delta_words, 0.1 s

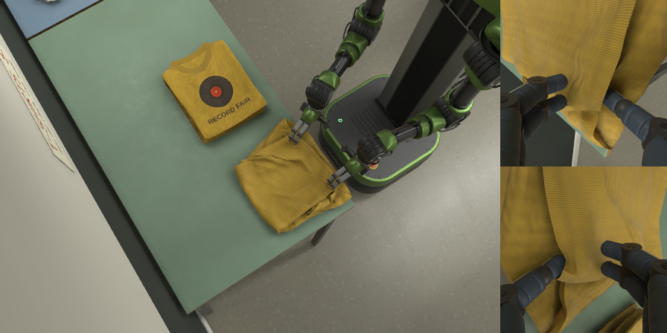R 150 1878 691, -44 71 -55, -44 -71 -56, 34, tips 0 -26 145, 12 25 146, -12 25 147. L 285 1878 518, -59 71 -39, 59 71 39, 33, tips 0 26 146, 12 -24 147, -12 -24 147. Base. Camera 2715, -1 96 29, 100 1 0

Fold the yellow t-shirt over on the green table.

R right 0 close 8t500505500i500496500m500495500 L right 0 close 9t500495500i500506500m500506500 B500500500
